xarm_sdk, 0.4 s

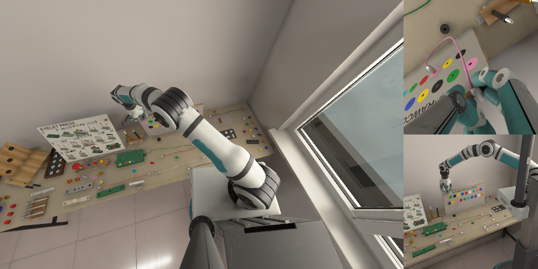R 561 538 274, 17 3 -98, 97 19 17, 38, tips 0 28 100, 15 -5 147, 16 21 147, -16 21 147, -15 -5 147. Base. Camera 8 185 996, 48 -4 -88, -8 -100 0
arm.set_servo_cartesian([560.9, 537.9, 274.2, 170.0, -0.1, 100.9])
arm.set_gripper_position(205)
arm.move_thumb(0.0, 28.1, 100.2)
arm.move_index(15.3, -4.7, 146.7)
arm.move_middle(15.8, 21.3, 147.0)
arm.move_ring(-16.0, 21.3, 146.9)
arm.move_little(-15.1, -5.1, 146.7)
base.move(0.0, 0.0, 0.0)

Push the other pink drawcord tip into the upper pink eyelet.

arm.set_servo_cartesian([560.0, 538.1, 270.9, 162.6, 0.1, 100.8])
arm.move_thumb(0.0, 27.9, 100.8)
arm.move_index(15.2, -4.7, 146.7)
arm.move_middle(16.5, 21.4, 146.7)
arm.move_ring(-16.2, 21.9, 146.6)
arm.move_little(-15.0, -5.1, 146.7)
